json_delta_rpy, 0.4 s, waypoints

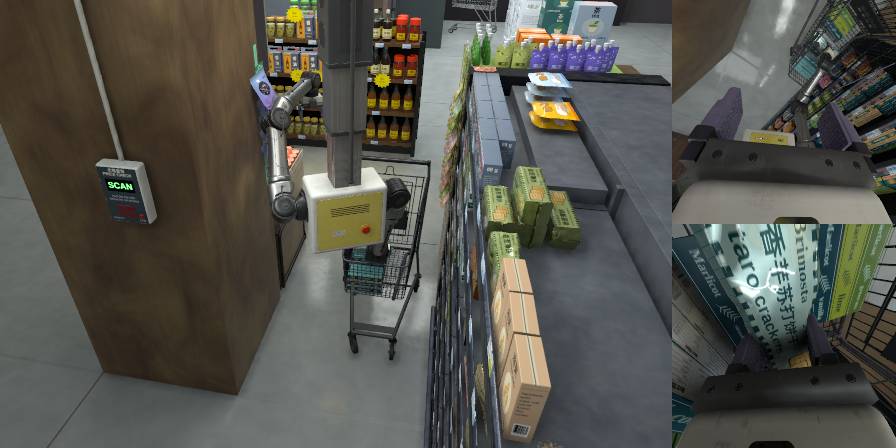R 478 -304 578, 31 -13 -94, 86 -38 33, 49. L 557 5 1361, 0 0 -100, 0 -100 0, 94. Base. Camera -1590 442 2203, 81 -21 -55, -25 -97 -1

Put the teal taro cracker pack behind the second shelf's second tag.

{"right": {"position": {"x": 4.3, "y": -19.1, "z": 85.6}, "rotation": {"roll": -5.5, "pitch": -1.5, "yaw": 2.6}, "grip": 0.50}, "left": {"position": {"x": 0.3, "y": -0.1, "z": 0.2}}, "base": {"forward": 0.3, "left": 0.1, "turn_left": 0.0}}
